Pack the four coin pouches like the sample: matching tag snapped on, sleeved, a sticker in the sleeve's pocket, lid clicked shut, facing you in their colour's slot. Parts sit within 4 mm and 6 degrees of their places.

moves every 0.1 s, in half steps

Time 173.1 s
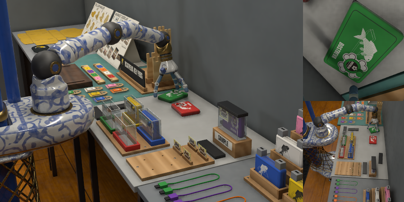C521 R515687773518597481432526569142t500412643i576544643m424544644e450605727

R500510500
R500506500
hold
hold
R500502498t500505503i499500501m503498502
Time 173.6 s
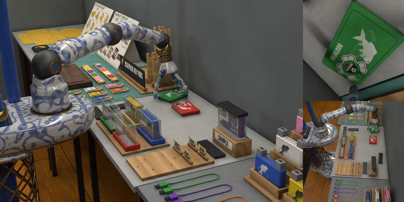C521 R515688773518597481432526569142t500412643i576544643m424544644e450606727

Rt500511504i494497504m508495503
R500502500t500513503i491495504m511493503
R500502500i490494502
R500502500t500503500i490494501m509495501
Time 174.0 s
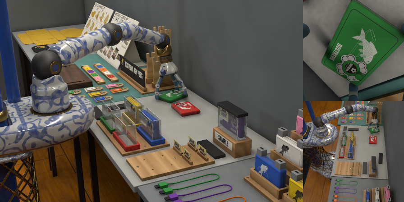C521 R515689773518597481432526569139t500425647i569539646m433538646e450606727

R500502500t500501500i500501501m500501501
R500504500t500503500i501502501m500502501
R500504500500502498500t500509500
R500504500t500509500
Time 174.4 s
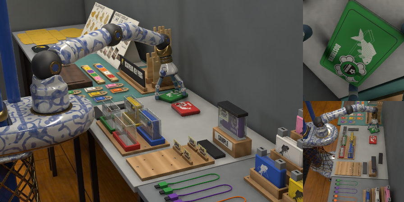C521 R515690773518597481433526570138t500429647i570540646m432539647e450607727

Rt500499500i496498501m503498501
R500502500t500494501i495498502m504498502
Rt500495500i495498501m505497501
R500494498i495498502
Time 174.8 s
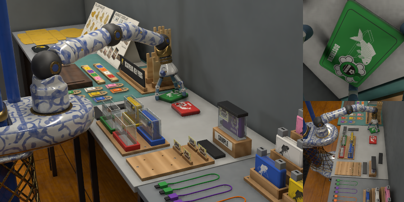C521 R515690773518597482433526570137t500428647i569539647m433538647e450607727

R503484496
R505476495
R508470491
R513464486i496499501
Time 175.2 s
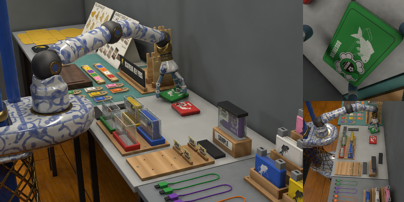C521 R516685771519597482433526570135t500428647i569538647m433537647e450603726

R518460481
R522460478
R525464474
R530468471
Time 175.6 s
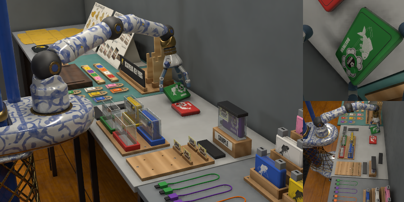C521 R521677767519597482433526570135t500428647i568538647m433537647e452598723

R532474467
R533482465
R530488467i496499501
R527494472i497499501
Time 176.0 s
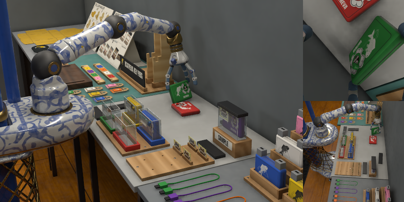C521 R528672759518597482433526570134t500428647i567538647m434537647e456597719

R522498479
R512500488t500501500
hold
hold
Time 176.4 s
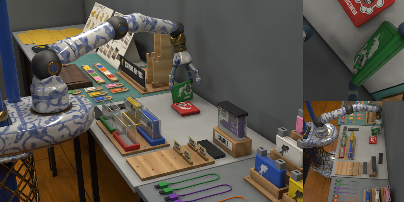C521 R531672756518597482433526570133t500429647i568538647m434537647e457598718

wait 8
R500500500
R500496500
R500492500
R500486500
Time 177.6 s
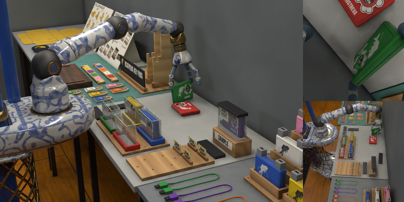C521 R531671756518597481433526570133t500429647i567538647m434537647e457597718

R496478497500502500500
R485470491502510500500
R471462483506520499500e474430495
R454456474508530499500
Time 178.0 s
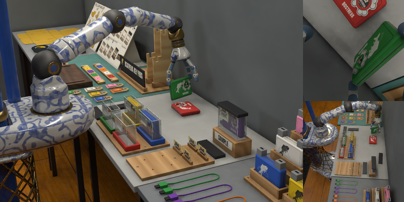C521 R528665754517597482439525575133t500429647i567538647m434537647e454588717

R437454465510542500500
R425452454512552500500
R412450448512560500500
R406454445512564502500
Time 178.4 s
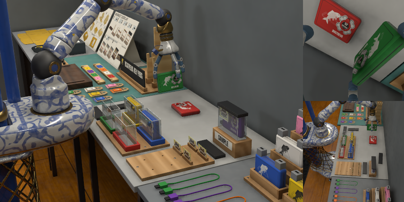C521 R514656746513598486467518593133t500429647i567538647m434537647e441565710

R404458447512566502500
R404460445510568504500
R406462445509568506500
R406464445509568506500
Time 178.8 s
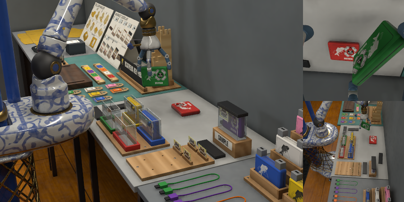C521 R490646733506599491523507597133t500429647i567538647m434537647e425548699

R404468445507568507500
R406472445505566509500
R408478447505564509500
R417484453503560509500
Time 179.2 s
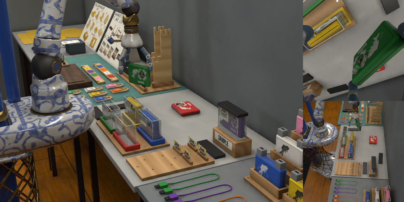C521 R469641721498600497567504574133t500429647i567538647m434537647e411539684

R428490457501552508500
R443500466501542506500
R454506474499532506500
R470512485499520504500
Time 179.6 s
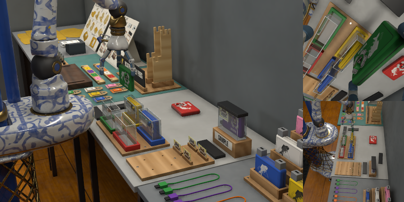C521 R456640713493600499588507548133t500429647i567538647m434537647e404536672

R485516491500510502500
R496510497500504502500
R500502500
hold
